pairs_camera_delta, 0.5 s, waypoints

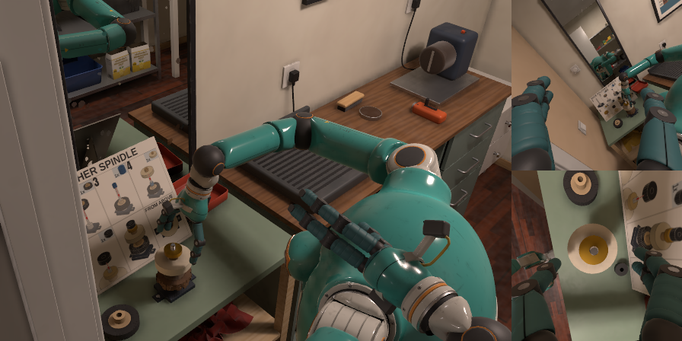R -186 172 1332, -35 82 45, -64 -56 53, 106, tips 0 -62 146, 12 62 147, -12 61 147. L 106 64 718, -53 -52 67, 64 28 72, 126, tips 0 75 145, 12 -74 147, -12 -74 147. Base. Camera 1085, 6 -80 -59

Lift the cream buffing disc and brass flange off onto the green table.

R: position x=-10 y=+7 z=-8 rotation rx=-7.8 ry=+21.0 rz=+17.7 grip=+1 thumb thumb_x=+0 thumb_y=+0 thumb_z=+0 index index_x=+0 index_y=+0 index_z=+0 middle middle_x=+0 middle_y=+0 middle_z=+0 | L: position x=+0 y=+0 z=+0 | base forward=+0 left=+0 turn_left=+0.0
